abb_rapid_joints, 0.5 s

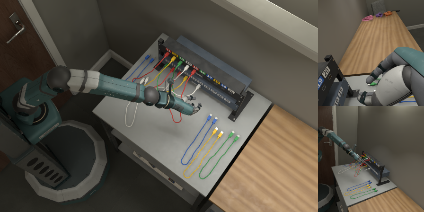R joints 45 35 81 6 69, 626 -509 1065, 80 0 -61, -6 -100 -8, 10, tips 15 29 124, 15 65 125, 6 43 74. Torso joints 573. Base. Camera 111 -866 2480, 25 29 -92, 75 -67 -1
MoveAbsJ [44.8,35.3,80.8,6.0,69.2], vmax, fine, tool0;
g_MoveTo 9.9;
Set_thumb [15.0,29.0,124.4];
Set_index [15.3,64.6,125.4];
Set_middle [6.2,43.2,74.3];
Set_torso [572.9];
Set_base [0.0,0.0,0.0];

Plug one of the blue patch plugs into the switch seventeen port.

MoveAbsJ [44.6,42.5,80.1,-2.4,68.8], vmax, fine, tool0;
g_MoveTo 10.1;
Set_thumb [14.9,28.2,124.6];
Set_index [15.2,64.2,125.3];
Set_middle [6.1,43.3,73.6];
